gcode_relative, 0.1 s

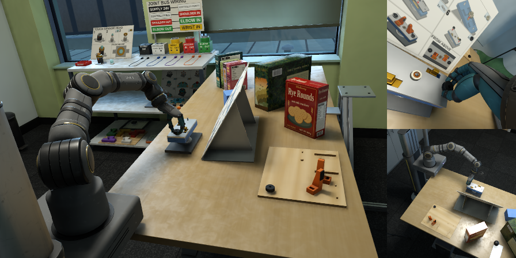R 572 -63 95, 0 0 -100, -31 -95 0, 19, tips 12 23 105, 20 54 105, 5 55 105. Base. Camera -431 -480 586, 86 30 -41, 29 -95 -9

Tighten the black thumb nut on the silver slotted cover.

G91 G1 X-0.2 Y0.3 Z1.1 A0.0 B0.0 C6.6 S20.3
M100 (thumb) 0.0 -2.3 0.5
M100 (index) 0.1 1.7 0.5
M100 (middle) 0.0 1.6 0.4
